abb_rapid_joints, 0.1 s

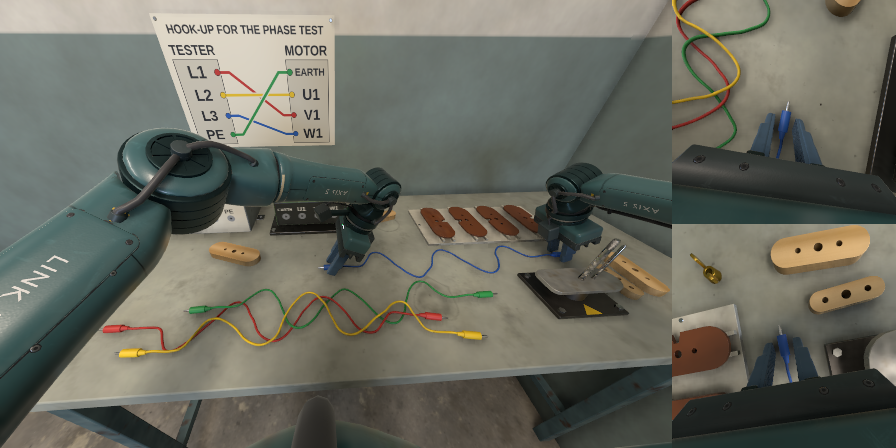R joints 110 66 -123 75 -104 81 -79, 486 -582 15, 1 -43 -90, -100 0 -1, 26. L joints 105 -14 -120 59 -69 94 -25, 483 -23 16, 0 42 -91, 100 0 0, 26. Torso joints 247. Base. Head -4 35. Camera 117 -6 391, 81 -6 -58, -7 -100 0
T_ROB_R: MoveAbsJ [109.8,65.5,-122.7,75.1,-104.0,81.2,-79.4], vmax, fine, tool0;
T_ROB_R: g_MoveTo 25.8;
T_ROB_L: MoveAbsJ [105.4,-13.9,-119.8,58.8,-69.2,93.7,-25.2], vmax, fine, tool0;
T_ROB_L: g_MoveTo 25.8;
Set_torso [246.8];
Set_base [0.0,0.0,0.0];
Set_head [-4.0,35.5];

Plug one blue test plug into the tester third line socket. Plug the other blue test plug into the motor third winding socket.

T_ROB_R: g_MoveTo 0.0;
T_ROB_L: MoveAbsJ [105.7,-14.0,-120.0,58.8,-68.9,93.6,-25.3], vmax, fine, tool0;
T_ROB_L: g_MoveTo 0.0;
